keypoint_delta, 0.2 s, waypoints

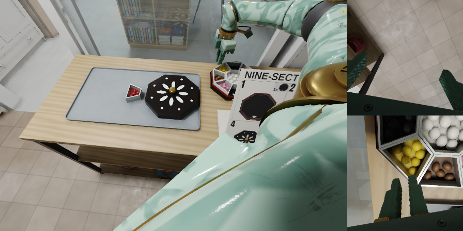R 215 471 599, 1 100 1, 18 1 -98, 12. L -458 429 -124, 0 100 0, -76 0 -65, 110. Base. Camera 549, 0 85 53, 100 0 0

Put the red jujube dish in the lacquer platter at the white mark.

R440501478494500498506499501 L500500500 B500500500
